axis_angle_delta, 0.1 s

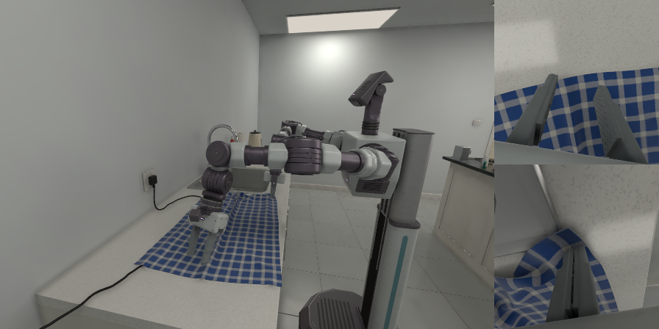R 464 -64 910, 6 16 -98, -100 0 -6, 0. L 614 547 970, 16 38 -91, 93 -37 0, 46. Camera 367 1038 1387, 20 -94 -26, -98 -21 1

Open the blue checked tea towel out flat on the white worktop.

right position: -0.8 0.1 -0.4; rotation: 0.15 0.29 -0.95 1.6
left position: 0.0 0.0 0.0
